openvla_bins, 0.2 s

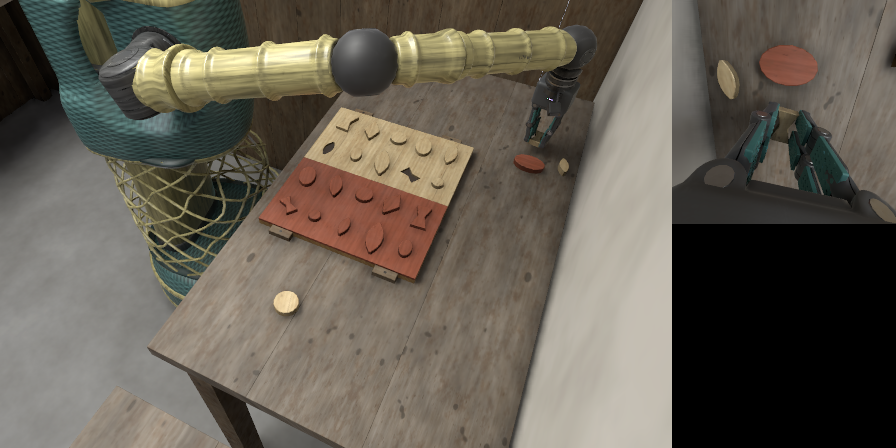R 494 -219 1206, 1 63 78, -80 -46 39, 25. Base. Camera 852, 0 -62 -78

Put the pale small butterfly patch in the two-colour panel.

113 127 119 128 143 149 0 128 128 128
